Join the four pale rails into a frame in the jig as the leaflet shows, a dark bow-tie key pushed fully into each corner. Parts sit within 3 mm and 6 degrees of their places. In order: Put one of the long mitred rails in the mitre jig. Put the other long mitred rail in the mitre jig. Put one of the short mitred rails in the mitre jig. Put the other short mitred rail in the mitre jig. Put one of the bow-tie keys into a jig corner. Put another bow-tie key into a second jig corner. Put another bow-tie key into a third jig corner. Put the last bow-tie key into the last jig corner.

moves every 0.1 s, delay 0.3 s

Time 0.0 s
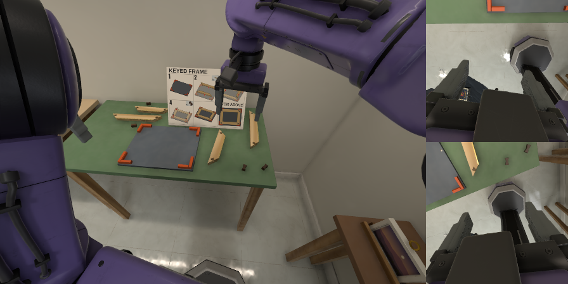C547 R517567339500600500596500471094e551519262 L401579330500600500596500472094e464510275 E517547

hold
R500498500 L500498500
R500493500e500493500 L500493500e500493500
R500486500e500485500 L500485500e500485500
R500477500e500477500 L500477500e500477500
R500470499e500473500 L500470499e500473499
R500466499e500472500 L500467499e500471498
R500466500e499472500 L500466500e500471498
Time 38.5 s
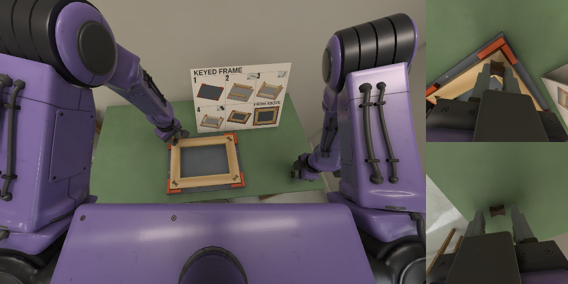C564 R590673294500600500520500598046e558542306 L456663330500600500564500577025e455530298 E500564

hold
R500503500 L499504500
R500505500500499499500 L499508500499500500500
R500505501 L499511500
R500503501500499500460 L500512500
R500501500500500500460 L500512500
R500501499500500500460 L500512500
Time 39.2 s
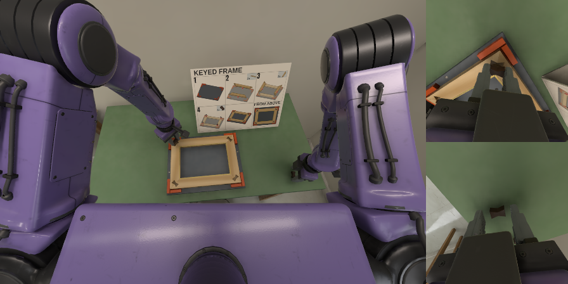C564 R590674294500600500520500598046e558542307 L456664330500600500564500577025e455531298 E500564

R500500499500500500490 L500511499
R500500500500500500490 L500510500
R500500500500500500490
R500498500 L500503500500500500519
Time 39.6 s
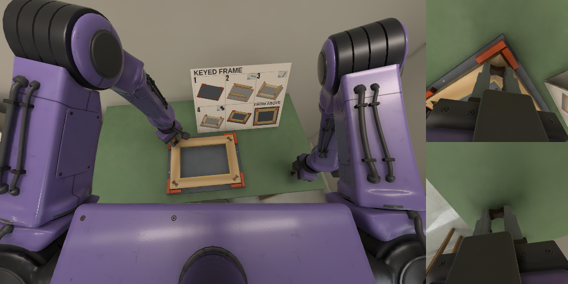C564 R590675294500600500519500598025e557543307 L456667330500600499564500577025e455534300 E500564

R499490500 L500501500
R496480501500502500500 L500500500
R486468501500507500500 L500499500
R477463501500512500500e495453473
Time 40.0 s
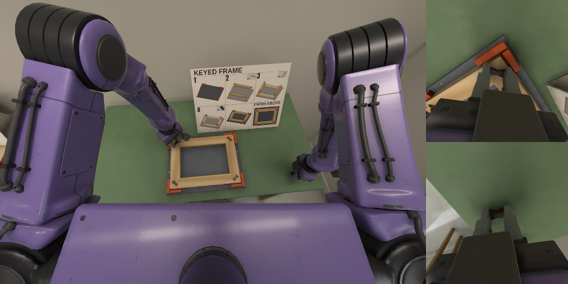C564 R590675294500600500519500598025e557543307 L456670330500600499564500577033e455536301 E500564

R479470501500511500500e514456473
R486483501e537466477 L499499500
Re553478483
R499499500e551487486
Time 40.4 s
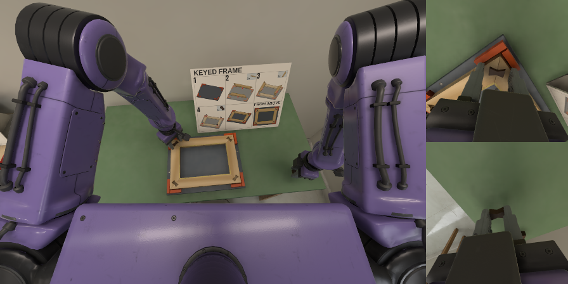C564 R587666294500600500525500597025e556534302 L456670330500600499564501577044e455536301 E500564

Re541492488
Re530496491
Re522498493
hold
